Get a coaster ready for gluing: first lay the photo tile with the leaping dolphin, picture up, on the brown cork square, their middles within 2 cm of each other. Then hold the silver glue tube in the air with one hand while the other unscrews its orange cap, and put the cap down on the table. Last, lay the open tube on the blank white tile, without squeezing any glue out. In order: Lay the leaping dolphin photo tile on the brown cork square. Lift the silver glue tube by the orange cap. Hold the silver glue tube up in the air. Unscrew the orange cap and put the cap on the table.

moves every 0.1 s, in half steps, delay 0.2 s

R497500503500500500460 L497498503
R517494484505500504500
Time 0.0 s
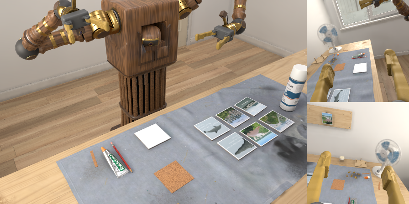C536 R453571438557507418418511444100e364612509 L555606507424507435435498576100e600553604

R548492455513500512500
R583498434520500518500
R605510427523500523500
R614526440523498523500
R618540454521498520500
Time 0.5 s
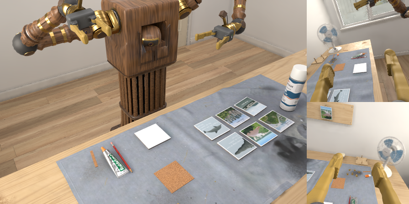C536 R463571429556519420417510445060e369599498 L555606507424507435435498576100e599553604

R619556468521498520500
R620568479520500518500
R617578491518500517500
R615582498517498515500
R610586505515498514500e617456437
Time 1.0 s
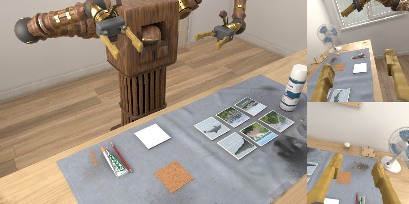C536 R487582422553538424417506445060e385581483 L555606507424507435435498576100e599553604

R609590511515498512500e620470440
R607594517513498512500e626480443
R604594520513498512500e628488448
R602596522513498512500e627496454
R601596526512498509500e631504459
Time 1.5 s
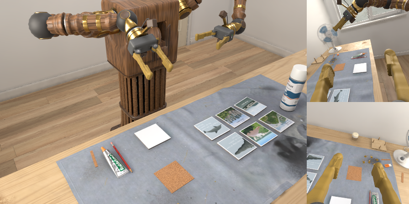C536 R509600423549551429417504445060e405574474 L555606507424507435435498576100e599553604

R600598529512498509500e632514464
R597598531510498509500e633522470
R595598532510498509500e633528476
R595600532510498509500e633536483
R594600534510498509500e634544489
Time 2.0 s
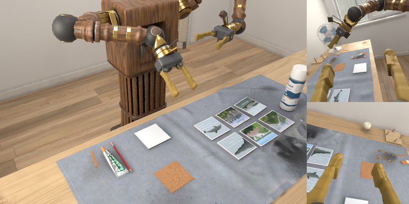C536 R530620428546560434417502444060e428575468 L555606507424507435435498576100e599553604

R594600536510498509500e630548496
R591600539509498507500e630558503
R591600539509498507500e628562510
R588600541509498507500e624568517
R588600541509498507500e626572526
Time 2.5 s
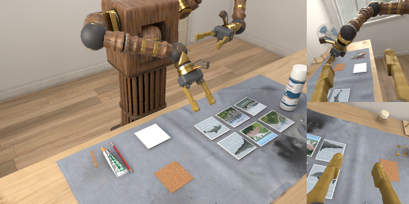C536 R549640434542567439417501444060e451583467 L555606507424507435435498576100e599553604

R588602541509498507500e621576535
R586600540509498507500e621582544
R569582536507498506500
R541548524
hold
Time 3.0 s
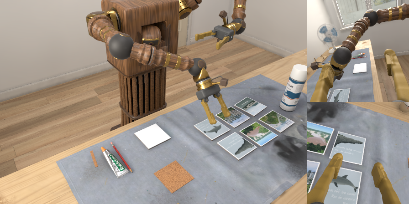C536 R567661442539573444418500443060e472595473 L555606507424507435435498576100e599553604

R500502506
hold
R497500503
R498506499
R502530492
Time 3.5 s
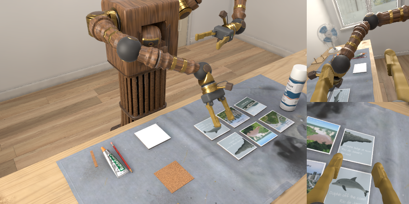C536 R569663443539573444418500442060e475596474 L555606507424507435435498576100e599553604

R506556485
R506568485
R505562489500500500500e535566524
R499550498e523556521
R492538508500504500500e518550517
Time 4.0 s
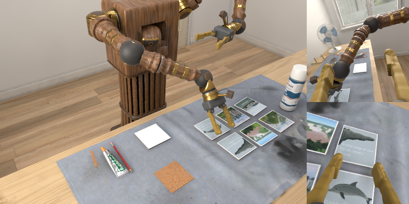C536 R571673440539573444418499443060e478602476 L555606507424507435435498576100e599553604

R475524524502510501500
R459512543502516501500
R446502554504520501500
R442502561504522501500
R440502560504522501500e495510496
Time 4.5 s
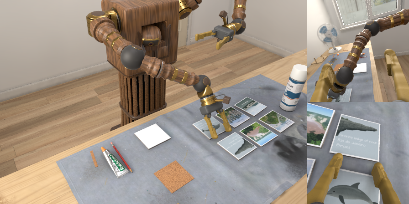C536 R567678444535574442414500448060e477605476 L555606507424507435435498576100e600553604

R439502562503524503500e494512498
R439502562505524504500
R439502562505524504500
R439502562505524504500
R439502562505524504500e501512502
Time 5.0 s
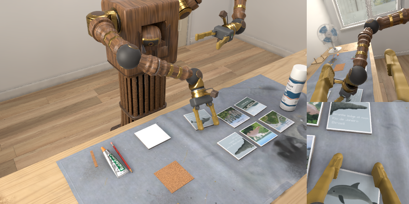C536 R554678457524576439407501464060e474603474 L555606507424507435435498576100e600553604

R439502562505522504500e498518499
R439502562503522503500
R439500562503522503500
R445498557503522503500
R460498541
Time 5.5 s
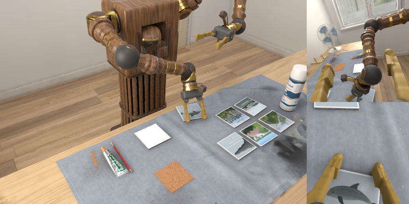C536 R544678468515577439403500477060e472604473 L555606507424507435435498576100e599553604

hold
hold
R497498503500502500500
hold
hold
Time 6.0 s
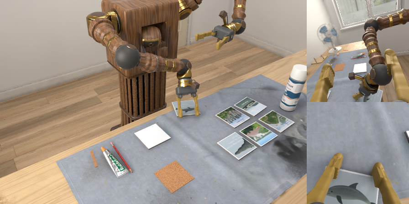C536 R539678472510578439401500483060e473604473 L555606507424507435435498576100e599553604

hold
hold
R497498503
R496498505
hold
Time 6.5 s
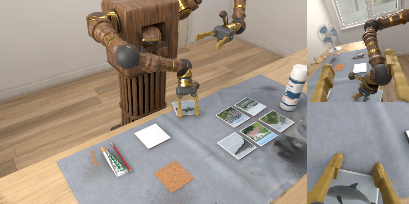C536 R539678472510578439401500484060e473604473 L555606507424507435435498576100e599553604

R496498505
hold
hold
R489498516e501516502
R482498526e499516502
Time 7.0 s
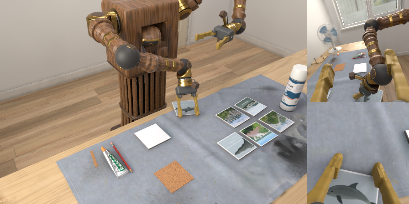C536 R539678473510578439401500484060e473603473 L555606507424507435435498576100e599553604

R475498537e496512499
R473500538e498510499
R472500540e498510499
R473498536e498508499
R480498528e503508503
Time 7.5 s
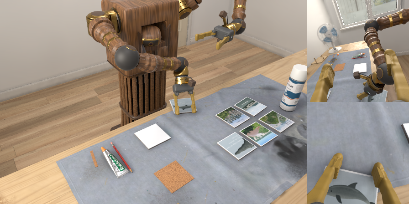C536 R534678479511578439401500483060e472605473 L555606507424507435435498576100e599553604

R487494517502500501500e496508499
R492472514509496490500
R491448516517492478500
R484438520522488467500
R477448523525486463500e395486461
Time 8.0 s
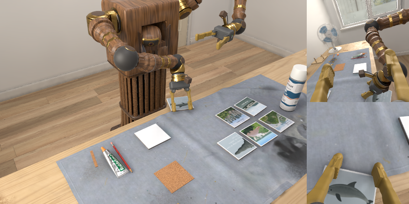C536 R532675482515580442402505482060e469603471 L555606507424507435435498576100e599553604

R473464522527486462500
R470480519527486462500
R468490518528486460500
R466496520527484462500
R464500519527484462500
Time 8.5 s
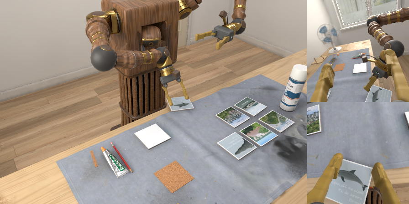C536 R527668486541582460409534477060e447602465 L555606507424507435435498576100e599553604

R461500520527484462500e364534506
R461500520525486461500e365538515
R459500520525486461500
R461500520526486459500
R459500520528484460500
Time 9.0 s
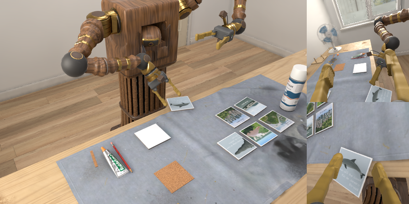C536 R520667489565573480425561477060e420609466 L555606507424507435435498576100e599553604

R459500522528484460500e390526546
R461500522527484462500e401530550
R463502523527484462500e417540554
R466508524527484462500e431548554
R469520531525486463500e448558552
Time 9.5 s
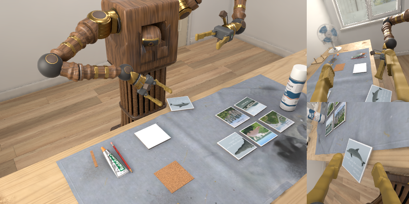C536 R512668493585552502449584485060e395615476 L555606507424507435435498576100e599553604

R474536541524488465500
R487564555518490472500
R502586561512492478500
R508574552508496488500
hold
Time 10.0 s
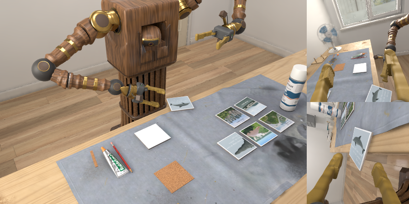C536 R509676500593534514466594493060e386629488 L555606507424507435435498576100e599553604

hold
hold
hold
hold
R512500508501500498485
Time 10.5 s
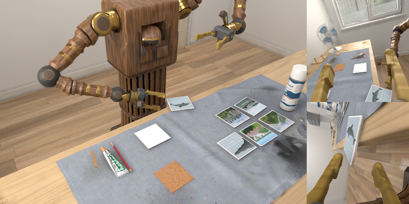C536 R510681503594532515469595495060e387636491 L555606507424507435435498576100e599553604

R528500510
R542500512
R547500511e553534481
R544496512
R542494512
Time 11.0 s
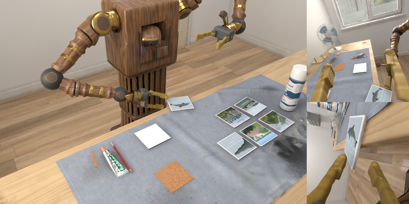C536 R516682504594531515470595495045e391640490 L555606507424507435435498576100e599553604

R530486510
R521480508e530510488
R509482507
hold
hold
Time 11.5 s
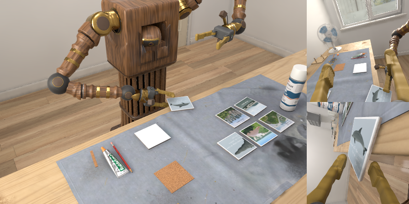C536 R522679505594531515469595495045e396645491 L555606507424507435435498576100e599553604

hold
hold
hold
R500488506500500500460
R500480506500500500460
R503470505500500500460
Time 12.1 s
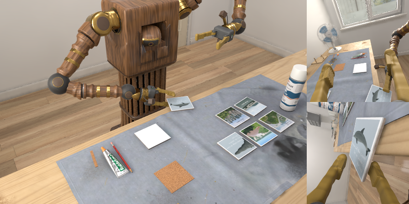C536 R522679505594531515470595495041e396645491 L555606507424507435435498576100e599553604

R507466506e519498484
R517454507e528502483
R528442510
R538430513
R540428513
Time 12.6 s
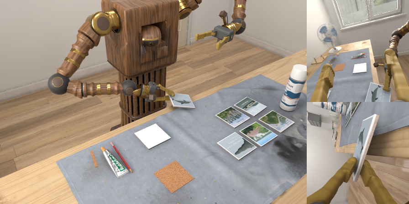C536 R524671506594531515469595495006e397645491 L555606507424507435435498576100e599553604

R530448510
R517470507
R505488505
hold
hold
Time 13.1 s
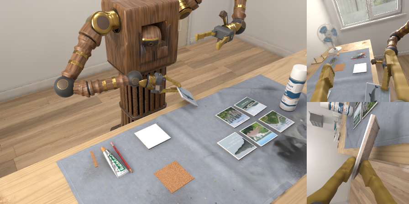C536 R530662507594531515469595495009e403647488 L555606507424507435435498576100e599553604

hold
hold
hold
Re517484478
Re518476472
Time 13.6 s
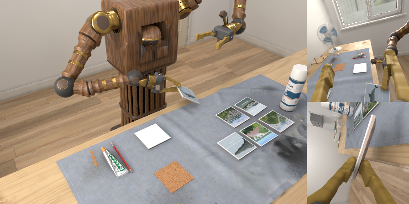C536 R530662507594531515469595495007e403647488 L555606507424507435435498576100e599553604

R497484489
R494460467
R492446438
R491448412
R491462411
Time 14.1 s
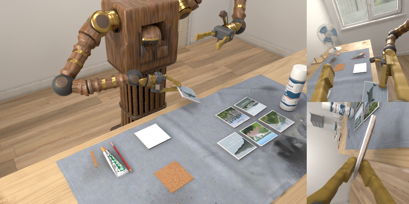C536 R530657500594531516469595495006e402639483 L555606507424507435435498576100e599553604

R492476423500502500500e507420458
R494486445e515440469
R497494460e520450472
R497496464e525444470
R497496464
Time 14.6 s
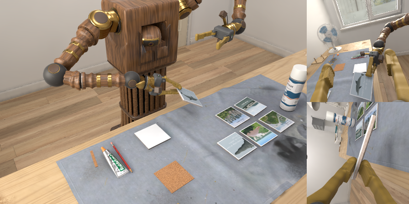C536 R528653485594531515469595496006e401623476 L555606507424507435435498576100e599553604

R496494453498504499500e522468481
R495494434498506499500e513510497
R494494417498506499500
R492492402498506499500
R488492387
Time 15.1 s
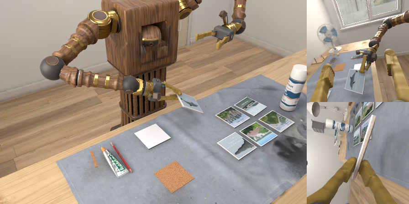C536 R528653473594532513469595496006e401617474 L555606507424507435435498576100e600553604

R486492372499506498500
R484494361
R487496368500512500500
R489498389499524502500
R490500414498538501500
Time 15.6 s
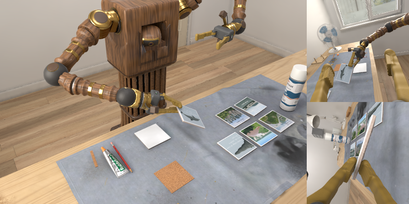C536 R525652448594531510469595497006e403625475 L555606507424507435435498576100e600553604

R492500431495546503500
R493498444496544501500
R496494462496534501500
R498494477498524501500
R501494488498518501500
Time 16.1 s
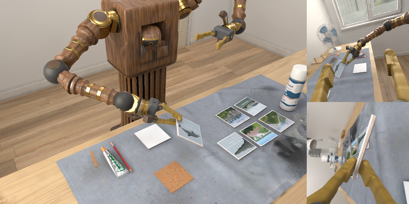C536 R524653432593533484468595504006e403618473 L555606507424507435435498576100e600553604

R503494497500514500500
R508496500500512500500e554432471
R500496494500516500500e566410470 Le500508471
R494496476498526501500e585392471 Le500508471
R486498453497538503500e598396477
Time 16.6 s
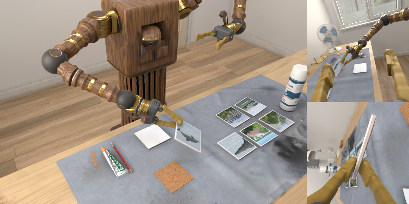C536 R525653429591532475469595508006e408602468 L555606507424507435435498576100e600553604

R483500439495548505500e604416483
R483502435495552505500
R484502438496554505500
R487504441496552505500
R489504443496552505500
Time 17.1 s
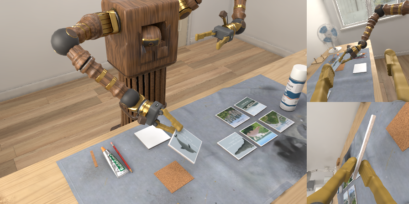C536 R523654418579533448470594515006e424584466 L555606507424507435435498576100e599553604

R490504445497550503500
R490506447497550503500
R489504449497548503500e595514501
R493504465498536501500
R497502482500522500500
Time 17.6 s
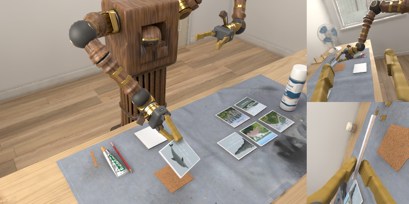C536 R520655405555534424474594523006e440579467 L555606507424507435435498576100e599553604

hold
hold
hold
hold
R497518503511502507500
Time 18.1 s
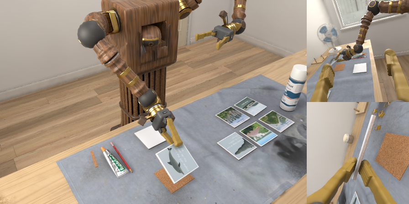C536 R520655403547534419476594526006e444579467 L555606507424507435435498576100e599552604

R498534501523504515500
R498544501527504516500
R499542502523504513500
R497538503514502508500
R496534505
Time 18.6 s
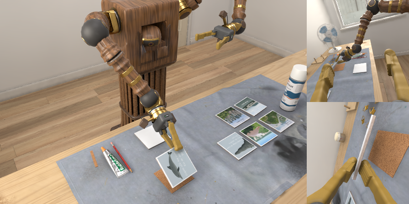C536 R520662402543547423471588537006e448578468 L555606507424507435435498576100e599552604

R497522503
hold
hold
R495500503502500501500
hold
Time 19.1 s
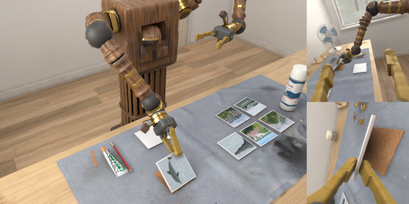C536 R520666403542550424469586540006e450580468 L555606507424507435435498576100e599552604

hold
hold
R497498503500502500540
R497498503500502500540
R497498503500500500540
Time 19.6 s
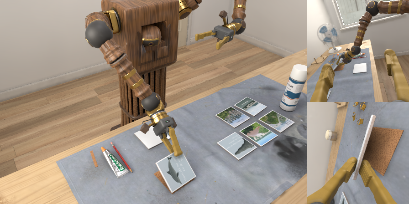C536 R520666403542551425469586541009e450580468 L555606507424507435435498576100e599552604

R497498503500500500540
R495498503500500500540
R497498503500500500535
hold
hold
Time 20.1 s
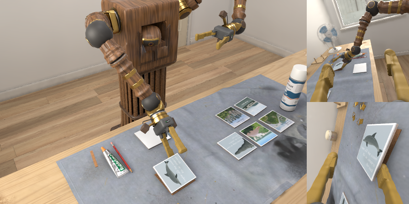C536 R520666403542551425469586541100e450579468 L555606507424507435435498576100e599552604

hold
hold
R492500506
R488500513e507522496
R482500520
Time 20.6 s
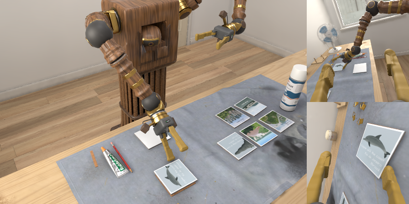C536 R520666403542551425469586541100e450579468 L555606507424507435435498576100e599552604

R480500526
R477488529
R474468534
R471444538
R468426541e480452513
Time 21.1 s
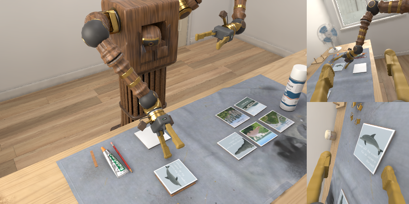C536 R517665407542551425469586541100e446577467 L555606507424507435435498576100e599552603

R472432536
R481454524
hold
hold
hold
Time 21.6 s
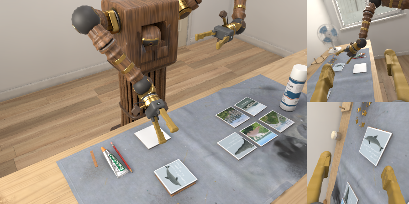C536 R513654413542551425469586541100e440567470 L555606507424507435435498576100e599552604

hold
R495474503515520469460
R493450504532538436460e449528488
R486430505546554409460e420534488
R482426505551560398460e416544489
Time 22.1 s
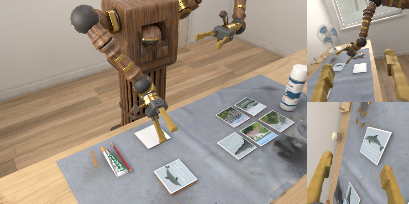C536 R512650413543550425491585552069e436568470 L555606507424507435435498576100e599552604

R480432505553560396475e419548492
R478438506555560397500e431554494
R471448509555558397500e435558497
R464456511555558397500e438560500
R459466512556558395500e441564503
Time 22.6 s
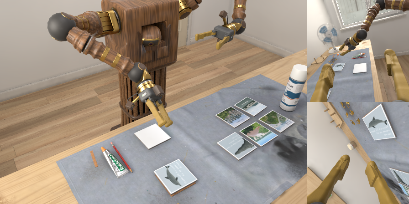C536 R509638414545548425560546566034e416576470 L555606507424507435435498576100e599552604

R456474511558558396500
R451486513560556396500
R446492514560554396500
R441502517560554396500
R437510518562552397500
